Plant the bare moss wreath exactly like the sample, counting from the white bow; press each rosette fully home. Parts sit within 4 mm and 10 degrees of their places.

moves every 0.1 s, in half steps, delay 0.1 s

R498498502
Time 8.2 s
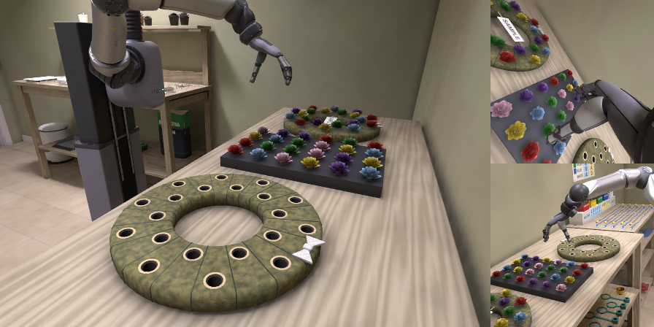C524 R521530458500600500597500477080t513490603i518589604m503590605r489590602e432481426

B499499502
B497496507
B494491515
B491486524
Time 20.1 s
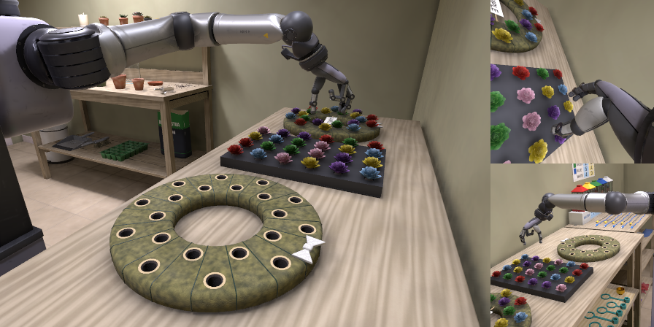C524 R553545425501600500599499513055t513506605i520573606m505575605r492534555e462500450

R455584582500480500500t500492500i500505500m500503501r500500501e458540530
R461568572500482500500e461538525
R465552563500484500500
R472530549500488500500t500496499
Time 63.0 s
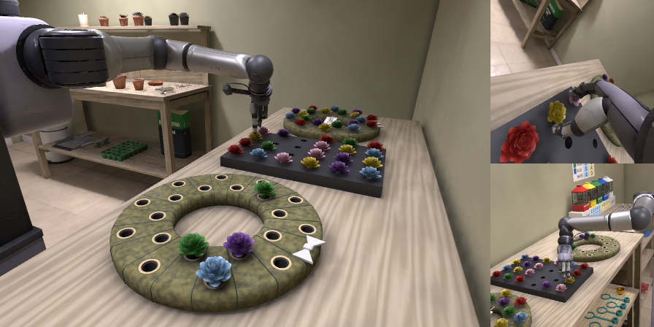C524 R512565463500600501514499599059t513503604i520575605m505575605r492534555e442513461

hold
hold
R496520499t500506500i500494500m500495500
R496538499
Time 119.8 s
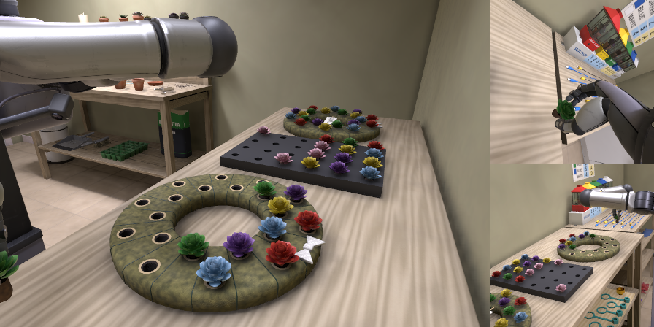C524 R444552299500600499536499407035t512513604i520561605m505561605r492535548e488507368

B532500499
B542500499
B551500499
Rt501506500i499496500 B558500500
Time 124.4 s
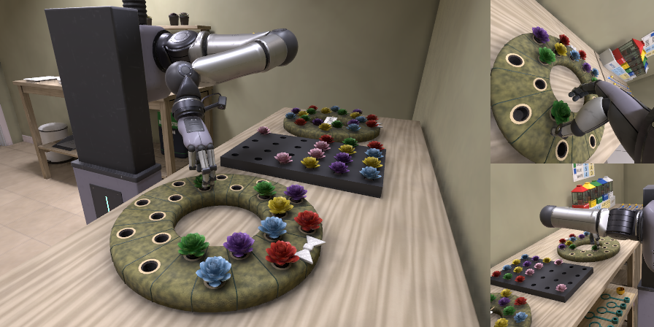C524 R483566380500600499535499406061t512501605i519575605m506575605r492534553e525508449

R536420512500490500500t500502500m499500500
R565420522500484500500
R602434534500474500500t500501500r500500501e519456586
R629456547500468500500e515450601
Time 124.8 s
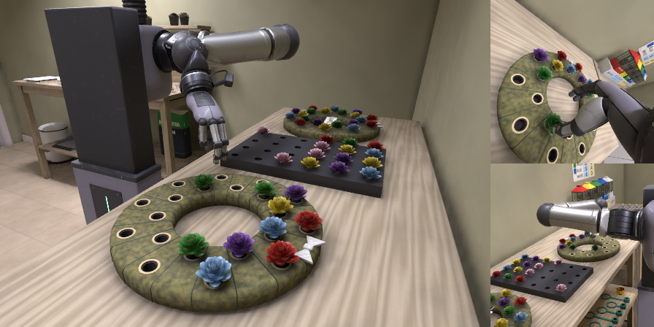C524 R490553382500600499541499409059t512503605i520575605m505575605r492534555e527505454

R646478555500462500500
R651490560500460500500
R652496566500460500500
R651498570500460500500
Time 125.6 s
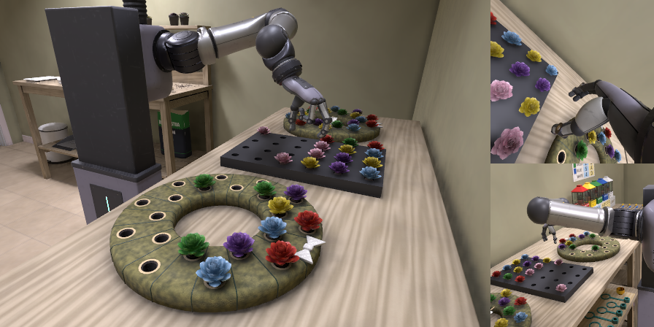C524 R541549404499600500578500437059t513503605i520575606m505575605r492534555e527494488

R639498590500460498500
R636500592500460500500e490504537
R632514593502460500500e496514526
R627532592502462500500
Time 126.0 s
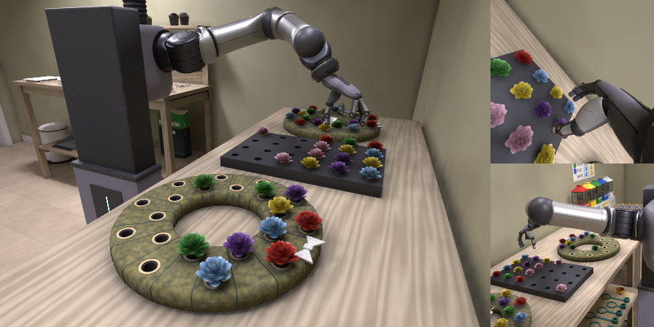C524 R565549419500600499591500458059t513503605i520575605m505575605r492534555e525492496

R618552586502464498500
R608562580500468498500
R592560571500472498500
R577548560500476498500
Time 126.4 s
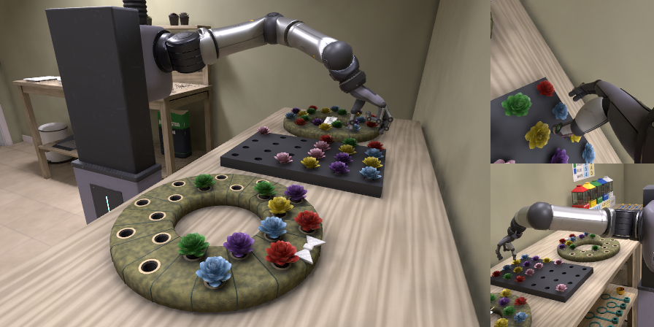C524 R585559434500600500597500478059t513503605i520575606m505575605r492534555e525496498

R558528548500480498500
R542514533500486498500e506520492
R523508519500492500500
R510506508
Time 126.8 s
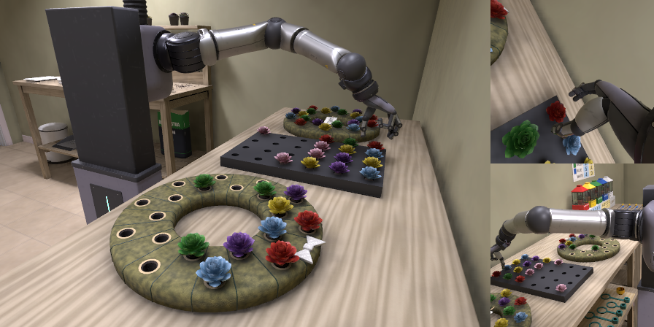C524 R596564442500600499599500489059t513503605i520575606m505575605r492534555e526499497

R501504504
hold
hold
hold
hold
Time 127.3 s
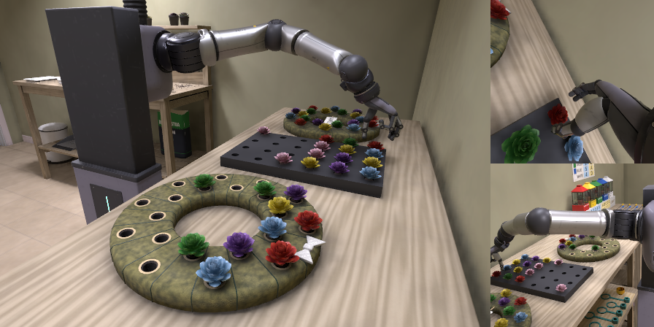C524 R597565442500600500599500490059t513503605i520575605m505575605r492534555e527501496

hold
R498498498
R495498497
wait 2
R498498500
hold
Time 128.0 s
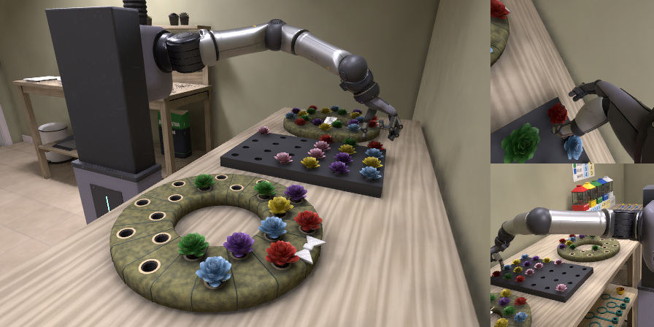C524 R596565442500600500599500490059t513503605i520575606m505575605r492534555e527501496

hold
R494520499t500505500i500496500m500495500
R491540496
R491540496i500496500m500495500
R496524499t500504500i500496500m500495500
Rt500504500i500496500m500495500
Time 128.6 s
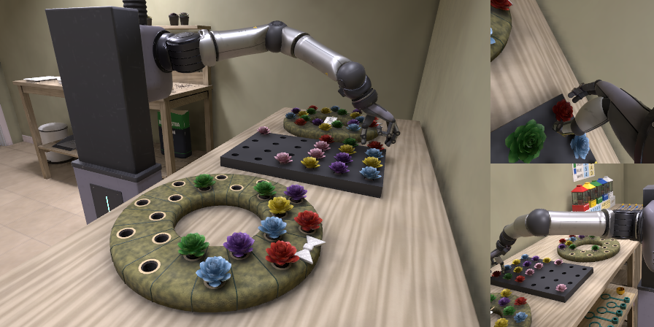C524 R596570441500600500599500489051t513508605i520571605m505571605r492534555e527502495

Rt500504500i500495500m500495500
Rt500504500i500495500m501500500
Rt500499500i500495500
Rt500501500i500499500m500498500
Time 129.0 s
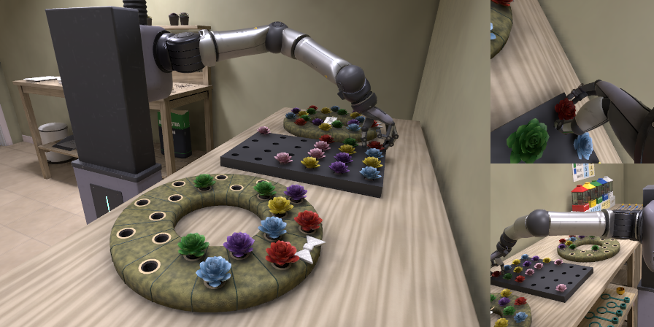C524 R596571441500600500599500490043t513511605i520567606m505567605r492534555e527502495

R496496501t500506499i500498499m500496499r500500498
R496482501t501508499m500496499
R496464501t501508499i500497499m500496499r500500497
R494440499i500496500
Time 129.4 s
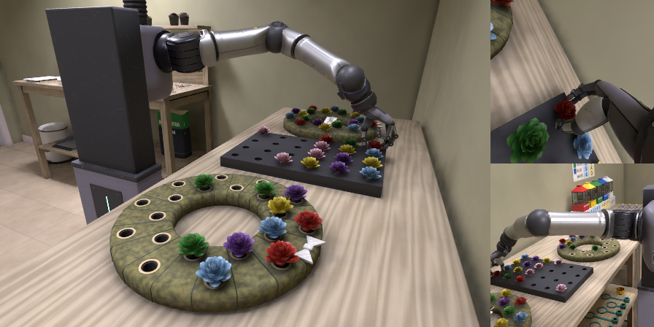C524 R595571441500600500599500490041t513512604i520566605m506566605r492534554e527502495

R487424495m500495499r500500498e492474510
R461414482500504500500t500507500r500500498e487468517
R431416468500508500500r500500498e484464520
R397436453500514500500e482462520
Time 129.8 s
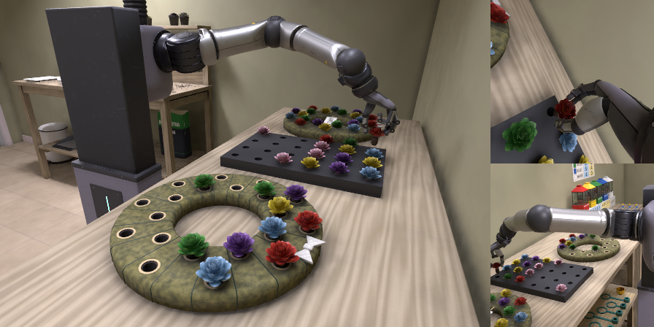C524 R593559440500600500599500489040t513513604i520565605m506565605r492534552e526498497

R374460442500516500500m499497500r500501498e487470513
R360480435500518500500e492478502
R356492432500518500500e498484490
R352498433500518500500t500507499i499495500m500495499r500501499e503488479
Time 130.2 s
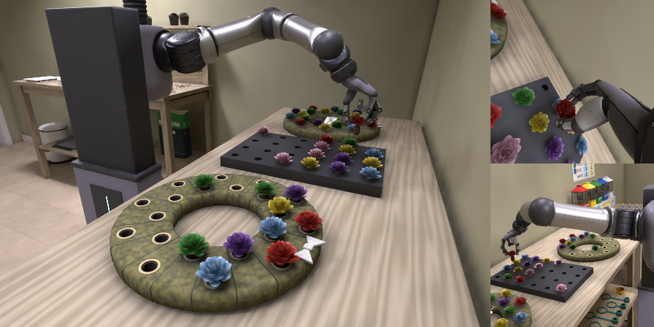C524 R577551433500600499598500482038t513513605i520564605m505565605r492535550e523492500

R352500433500518500500e509494467
R352500433500520500500
R352500433500520502500
R352498435500520502500
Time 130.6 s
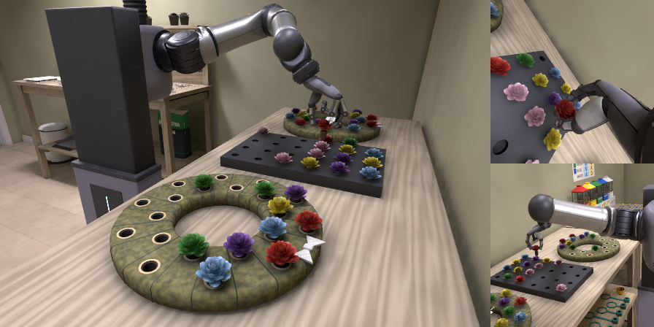C524 R552550421501600500596499471037t513514605i519563606m505564605r492536548e524490496

R352500435500518502500
R352504437500518500500
R352510437500518500500
R358516442500518500500
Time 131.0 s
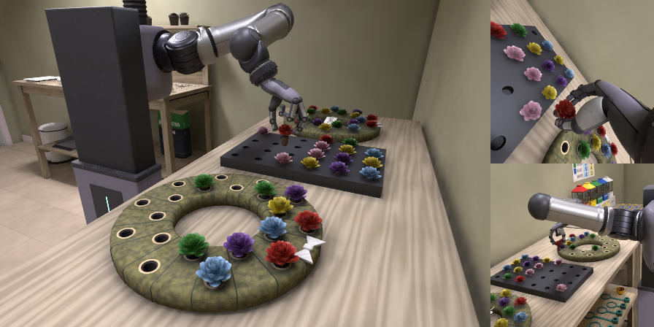C524 R524551408501600500591499459036t513514605i519563606m505563605r492536548e527492481

R367518446500516502500
R385518454500514502500
R403514462498512502500t499507499i500497499
R426508474498510500500
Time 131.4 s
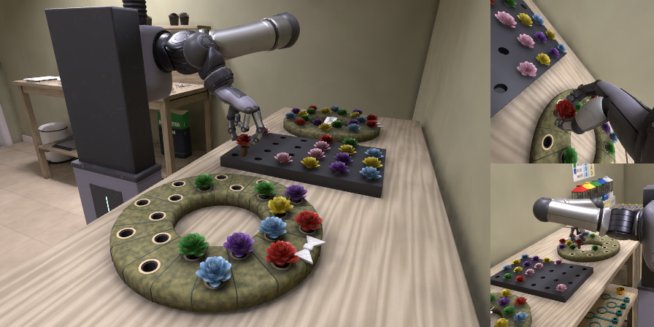C524 R500554398500600500587500450036t513514605i519563606m505563605r492536548e528500460

R447504481
R471504490500504500500
R487506497
hold
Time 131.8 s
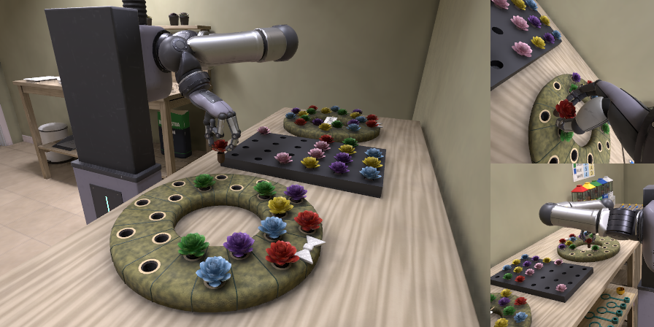C524 R490555393500600500584500446035t512515604i519562605m505563605r492536548e525506449

R498502502
hold
hold
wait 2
R501498504
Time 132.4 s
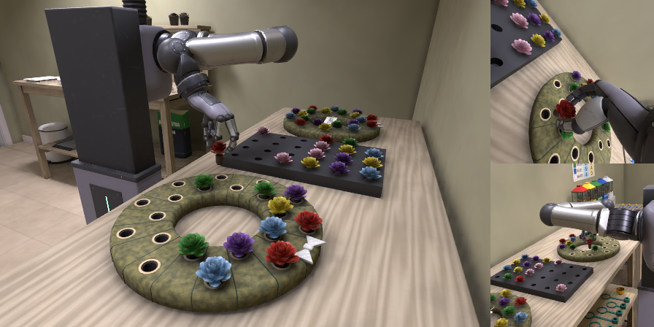C524 R490556393500600500584500446035t512515604i519562605m505563605r492536548e525507449

hold
hold
hold
R501518506
R504536509
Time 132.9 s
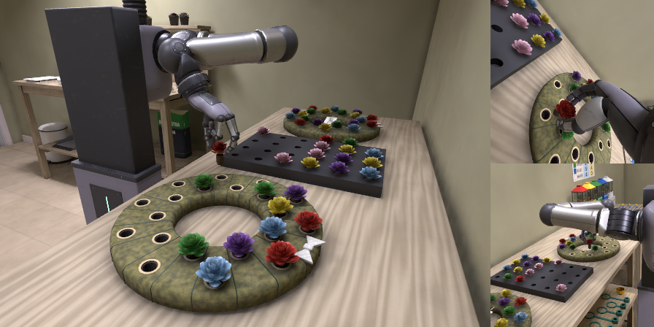C524 R490556393500600500584500446035t512515604i519562605m505563605r492536548e525506449

R504550509
R501552506
R499546504t502506499
R498538502
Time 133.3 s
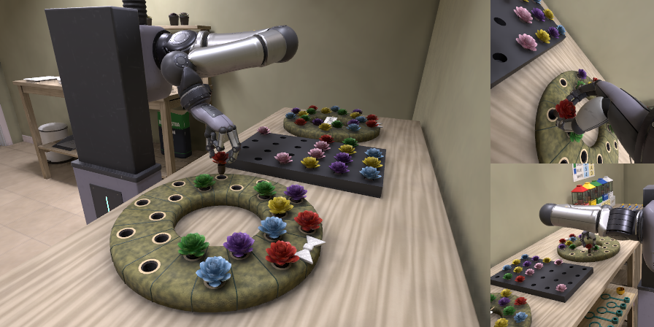C524 R491563394500600500584500446036t512515604i520563605m505563605r492536548e525507449

R498528502
R498520502
hold
hold
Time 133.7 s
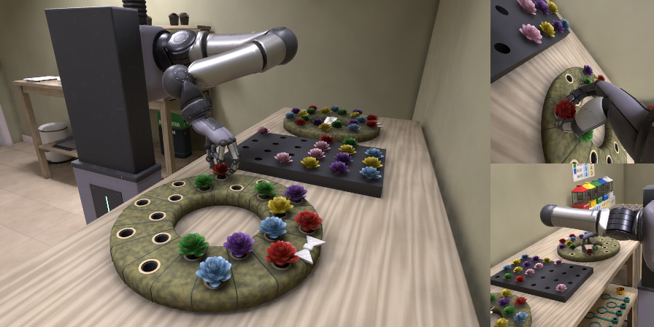C524 R490569394500600500584500446038t513513604i520564605m505564605r492536548e525508448

hold
Rt500507500i500497500m500496500
R498498502t500502500i500499500m500498500
R498496502t500499500i500501500m500500499
R500494502t500499500i500502500m500501500
Rt500497500i500503500m500503500
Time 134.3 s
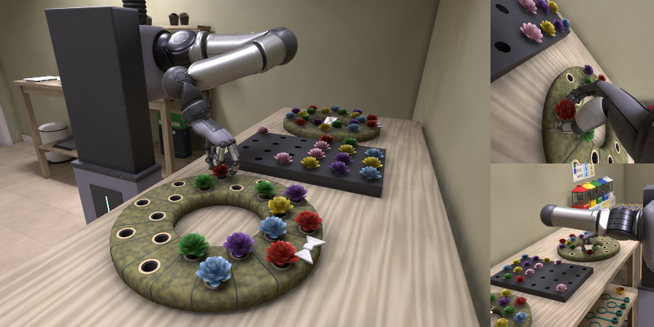C524 R490570394500600500584500446042t513511605i520565605m505566606r492536548e525508448

R498490502t500496500i500504500m500504500
R498482502t500493500i500508500m500508500r500499503
R498470502t500495500r500498505
R503452503r500498505
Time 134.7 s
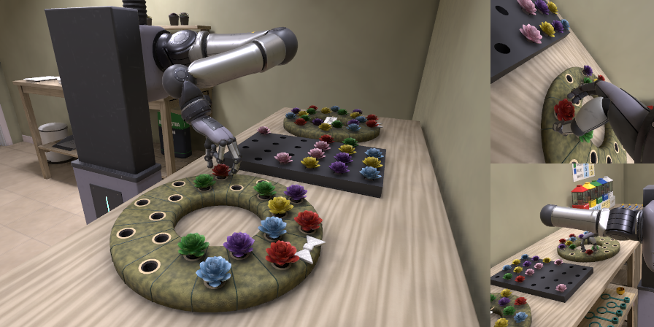C524 R490569394500600500584500446049t513507605i520569605m505570605r492536548e525508448

R511436504500502500500r500499504
R532424507500506500500
R559420509500512500500
R595432513500518500500r500500501
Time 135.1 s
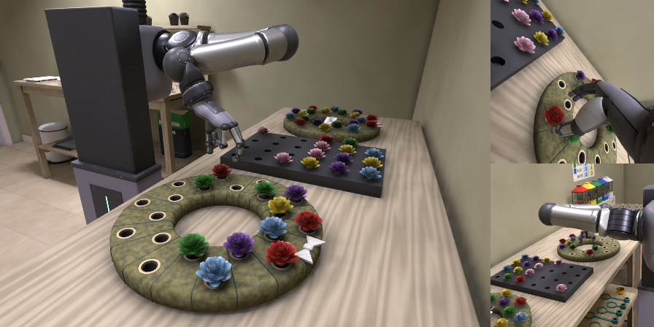C524 R492559394500600500584500445059t513503605i520575605m505575606r492534554e526505452

R623450517500524500500
R646472520500528498500
R655490522498530498500
R655514522498530500500
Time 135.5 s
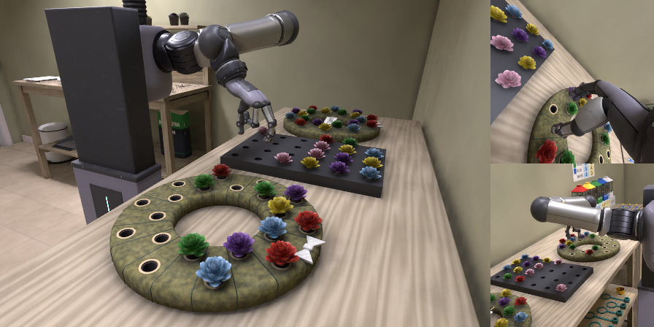C524 R508550396500600500577500437059t513503605i520575605m505575606r492534555e529496472

R650536521500528500500
R637556518500526500500
R625564517500524498500
R608558515498522498500
